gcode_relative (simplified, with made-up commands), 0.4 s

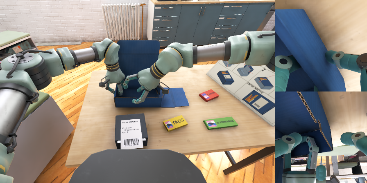R 505 19 885, 12 58 -81, -70 63 34, 68, tips 0 -42 146, 36 21 146, -36 21 147. L 576 104 809, -9 -7 -99, -2 100 -7, 3, tips 0 15 142, 6 -4 139, -4 -5 139. Base. Head 0 44. Camera 105 0 1282, 71 0 -70, 0 -100 0

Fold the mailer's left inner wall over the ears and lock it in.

T1 G91 G1 X0.3 Y38.5 Z-12.6 A-1.4 B0.0 C-0.6 S68.0
T2 G91 G1 X0.0 Y0.7 Z-0.1 A0.0 B0.0 C0.0 S4.2
